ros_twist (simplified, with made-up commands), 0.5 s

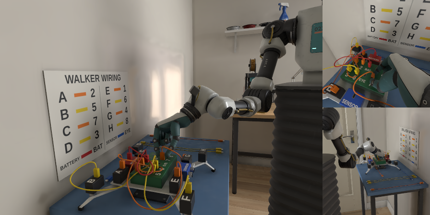R 654 -287 97, 50 25 -83, 49 -87 4, 4, tips 17 33 124, 16 61 126, 7 45 63, -10 43 56, -22 42 51. Base. Camera 1025 111 324, -67 -72 -16, -73 69 -4

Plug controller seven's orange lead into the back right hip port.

twist: {linear: {x: -0.066, y: -0.051, z: 0.051}, angular: {x: -0.25, y: 0.39, z: 0.05}}
gripper: {position: 0.009}
thumb: {thumb_x: -0.003, thumb_y: -0.003, thumb_z: 0.000}
index: {index_x: -0.002, index_y: 0.007, index_z: -0.002}
middle: {middle_x: -0.001, middle_y: -0.001, middle_z: 0.013}
ring: {ring_x: 0.000, ring_y: -0.005, ring_z: 0.014}
little: {little_x: 0.003, little_y: -0.005, little_z: 0.011}
cmd_vel: {linear: {x: 0.000, y: 0.000}, angular: {z: 0.000}}
